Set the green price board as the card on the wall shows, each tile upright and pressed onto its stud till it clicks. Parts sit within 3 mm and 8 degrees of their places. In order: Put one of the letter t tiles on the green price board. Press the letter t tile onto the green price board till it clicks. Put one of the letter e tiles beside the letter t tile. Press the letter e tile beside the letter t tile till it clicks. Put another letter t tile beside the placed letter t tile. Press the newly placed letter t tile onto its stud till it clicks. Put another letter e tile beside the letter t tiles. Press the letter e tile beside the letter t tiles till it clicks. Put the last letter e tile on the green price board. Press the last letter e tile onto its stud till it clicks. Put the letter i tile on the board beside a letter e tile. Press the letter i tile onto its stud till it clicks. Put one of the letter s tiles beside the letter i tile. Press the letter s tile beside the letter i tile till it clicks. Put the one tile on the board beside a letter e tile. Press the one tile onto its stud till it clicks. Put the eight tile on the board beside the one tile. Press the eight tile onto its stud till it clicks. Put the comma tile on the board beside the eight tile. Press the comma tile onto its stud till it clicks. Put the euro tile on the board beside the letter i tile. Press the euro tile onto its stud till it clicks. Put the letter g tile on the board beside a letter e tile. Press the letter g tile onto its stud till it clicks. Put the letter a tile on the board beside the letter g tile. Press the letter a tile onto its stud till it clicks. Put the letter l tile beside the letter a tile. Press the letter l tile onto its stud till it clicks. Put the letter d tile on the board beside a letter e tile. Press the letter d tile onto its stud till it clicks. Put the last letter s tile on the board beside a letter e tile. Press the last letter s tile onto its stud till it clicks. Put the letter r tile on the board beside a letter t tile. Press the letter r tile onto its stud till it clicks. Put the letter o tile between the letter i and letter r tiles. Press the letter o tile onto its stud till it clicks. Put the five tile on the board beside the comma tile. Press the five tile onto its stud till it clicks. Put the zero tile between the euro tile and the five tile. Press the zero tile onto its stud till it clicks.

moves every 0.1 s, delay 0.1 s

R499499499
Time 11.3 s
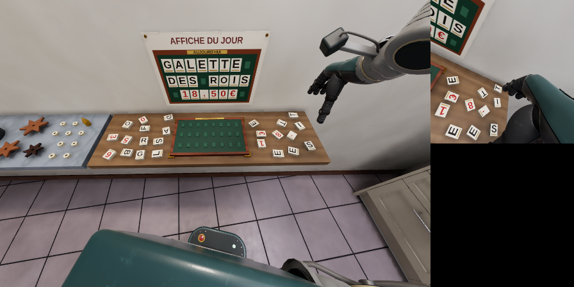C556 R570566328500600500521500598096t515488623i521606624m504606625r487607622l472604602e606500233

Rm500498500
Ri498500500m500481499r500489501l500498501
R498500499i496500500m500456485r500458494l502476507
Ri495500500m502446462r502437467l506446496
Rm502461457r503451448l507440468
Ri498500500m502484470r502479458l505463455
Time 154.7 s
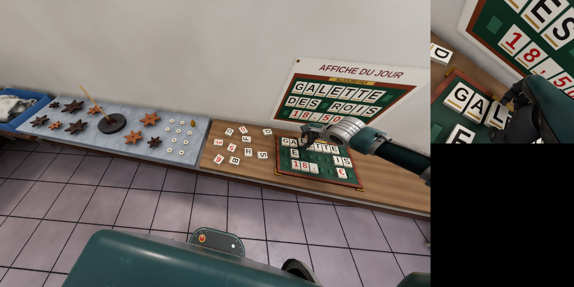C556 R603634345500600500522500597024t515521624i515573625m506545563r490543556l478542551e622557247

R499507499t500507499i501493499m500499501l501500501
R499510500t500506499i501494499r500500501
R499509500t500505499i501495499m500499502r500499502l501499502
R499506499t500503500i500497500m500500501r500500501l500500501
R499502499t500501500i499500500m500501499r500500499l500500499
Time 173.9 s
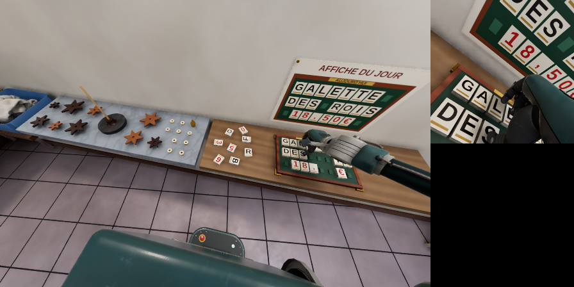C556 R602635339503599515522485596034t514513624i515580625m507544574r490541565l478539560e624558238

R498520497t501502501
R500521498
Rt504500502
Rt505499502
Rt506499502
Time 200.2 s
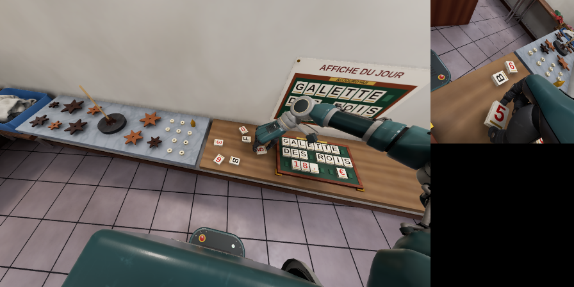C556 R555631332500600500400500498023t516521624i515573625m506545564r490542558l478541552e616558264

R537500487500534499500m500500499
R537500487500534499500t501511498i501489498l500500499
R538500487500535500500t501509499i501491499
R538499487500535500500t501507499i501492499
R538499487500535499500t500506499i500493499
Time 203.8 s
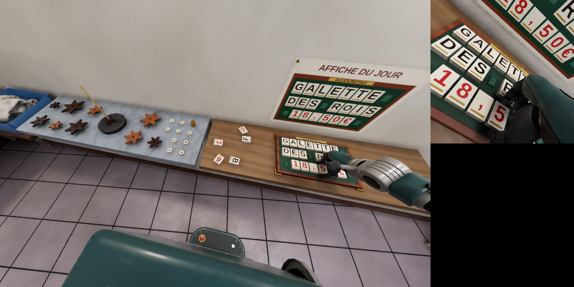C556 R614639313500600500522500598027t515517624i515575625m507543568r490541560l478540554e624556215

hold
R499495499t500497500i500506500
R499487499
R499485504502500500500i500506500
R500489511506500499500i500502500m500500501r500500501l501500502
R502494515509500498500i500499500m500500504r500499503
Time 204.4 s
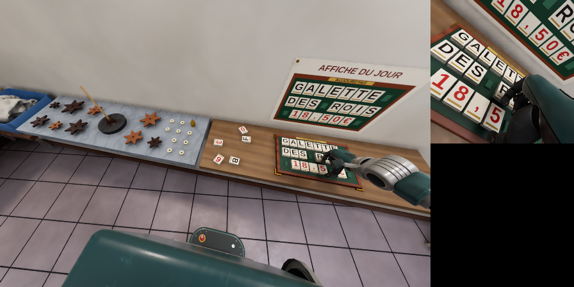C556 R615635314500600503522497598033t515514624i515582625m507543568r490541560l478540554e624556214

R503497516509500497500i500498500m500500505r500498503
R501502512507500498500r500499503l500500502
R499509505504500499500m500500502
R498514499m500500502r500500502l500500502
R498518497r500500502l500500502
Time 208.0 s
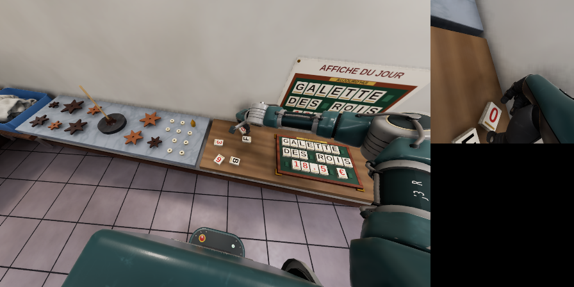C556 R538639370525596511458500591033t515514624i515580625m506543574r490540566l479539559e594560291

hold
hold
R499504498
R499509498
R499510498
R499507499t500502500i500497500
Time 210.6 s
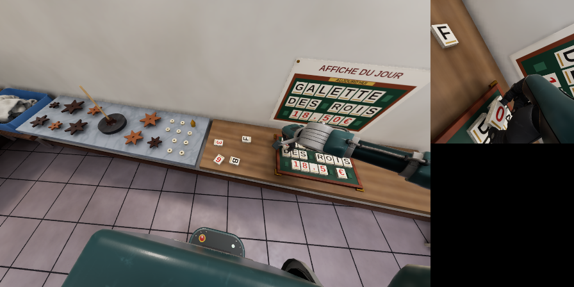C556 R587632336527596501495500600024t515520624i515573625m507544569r490541562l479540556e623555246

R548500466500511500500m500500497l500500498
R548500466500511500500i501491499m500500497r500500497l500501498
R548502467500511499500t500508499i501492499m500500497r500501497l501501498
R545504468500510499500t500506499i501494499l500501498
R536506474500508500500t500504499i500496499m500500499r500501500l500500499
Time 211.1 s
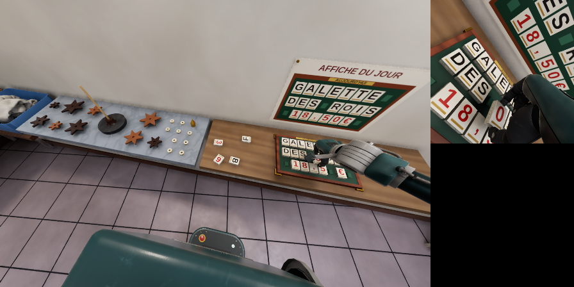C556 R613633317527596496515500599023t515520624i515573625m507544565r490542558l479541553e625556221

R525507482499506500500m500500502r500500501l500499501
R512505491r500499502
Rt501505500m500500502l501500502
Rt501507499i501493499l501500500
R498499499t500508499m500500499r500501499
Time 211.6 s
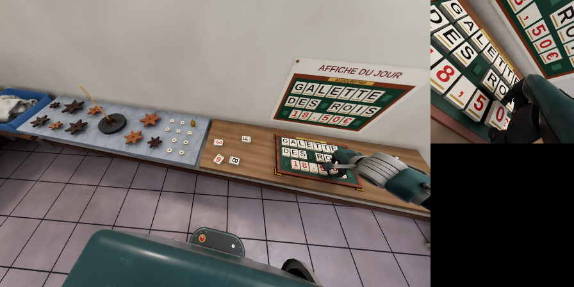C556 R623635311527596493522500598024t515520624i515573625m507544567r490541560l479540554e624556216

Rm500500498l500501499
Rt500507499
R499502499t501506499i501494499
R500507499
R500510499m500500501
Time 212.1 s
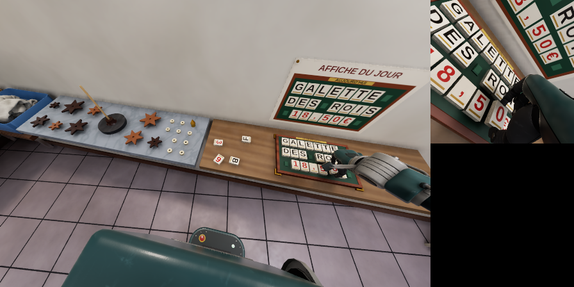C556 R623636311527596494522500598024t515520624i515573625m507544565r490542559l478541553e625556216

R499509499501499500500t500506499l500499500
R499506500t500503500i500497500
R499502499500500500500t499500500i499500500m500500499l500501500
R499500499t500499500i500501500l500501500
Rt500498500i500502500
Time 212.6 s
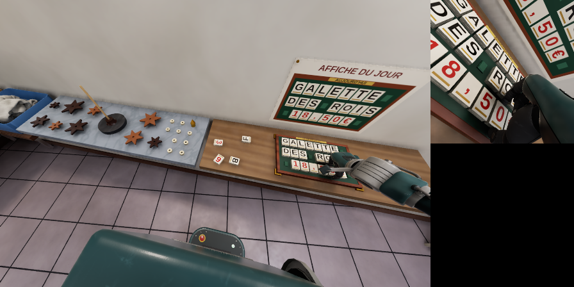C556 R623639311527596494522500598025t515519624i515574625m507544565r490542558l478542553e625557217

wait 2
Rt500499500i500502500
hold
R499495500t500497500i500505500
R499487500
R499484501502500501500i500505500
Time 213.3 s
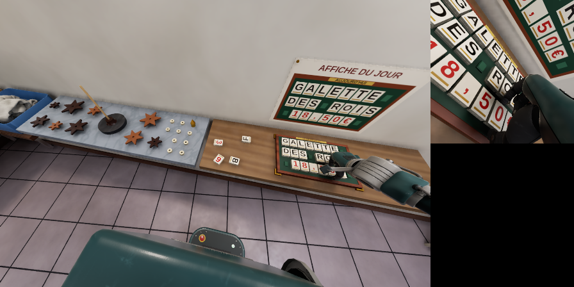C556 R623637311527596494522500598031t515516624i515578625m507544565r490542558l478542553e624556216

R500489504504499505500i500502500m500500502r500499502l500499501
R502495509507499509500i500499500m500499505r500498503l501498503
R505497513511499513500i500499500m500500506r500498504l500500503
R505498513512499514500m500500506r500498503l500500503
R504498510510499511500r500499503
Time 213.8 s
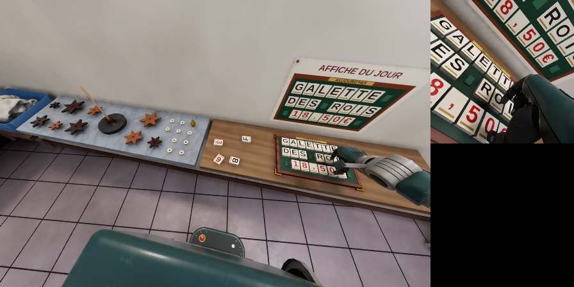C556 R624634317509599509521489597032t515515624i515579625m507544571r490540563l478541556e624556213

R501502505506500507500m500500503l500500502
R499509501r500501502l501499502
R498514499r500501502l501499502
R497518498
R499521497
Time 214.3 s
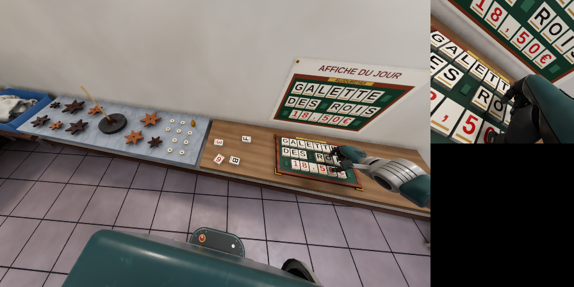C556 R625636319503599515521485596032t513515624i515579625m507544574r490540566l479539559e625556215

Rt503499501
R502520499t505497502
Rt506495502
Rt507494503
R504510500t509494503
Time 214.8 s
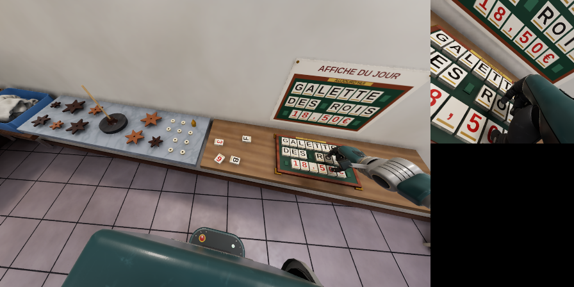C555 R625636320503599513521486597029t510517622i515579625m507544574r490540566l479539559e626557217

R505495500t510494503
R505483499502500499500t510486502i500505500
R503474495501497499500t505488500i500506500
R503467488498494500500t497496499
R505460483496491500500t495502499e494499477
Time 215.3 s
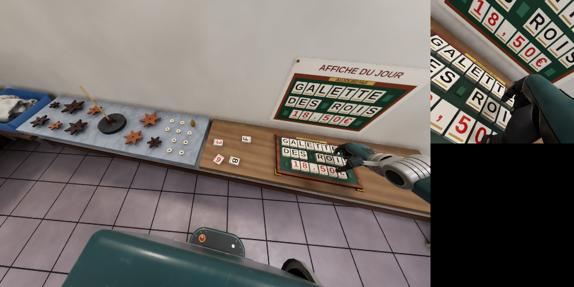C556 R626627316502599511517489598044t519505625i515585625m507544574r490540566l479539559e623555208

R507455481494489501500e494502479
R507454481493488501500e495502484
R505459483494489501500e496502489
R504469487496492500500
R502481492497495500500
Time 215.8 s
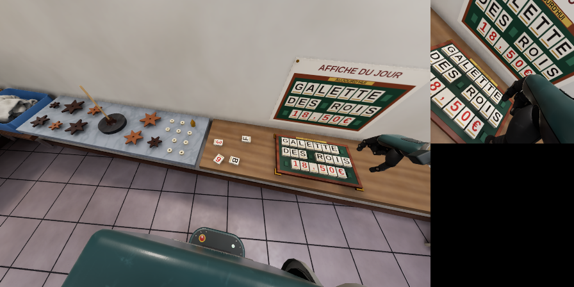C556 R630605307500600502498498600042t515508624i515585625m507544574r490540566l479539559e621556201

R500492496
hold
hold
hold
hold
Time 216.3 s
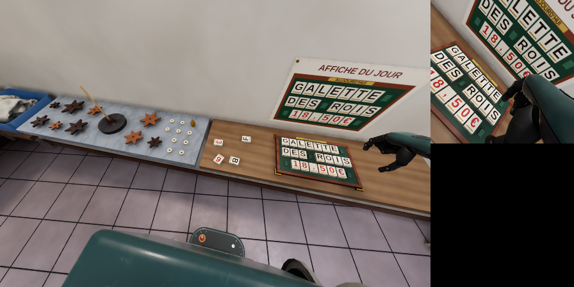C556 R630603306500600500496500600042t515508624i515585625m507544574r490540566l479539559e621556201

hold
hold
hold
hold
hold
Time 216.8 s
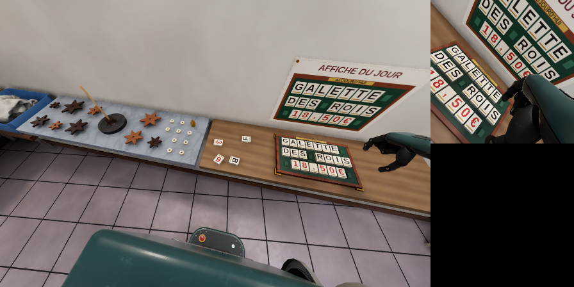C556 R630603306500600500497500600042t515508624i515585625m507544574r490540566l479539559e621556201

done
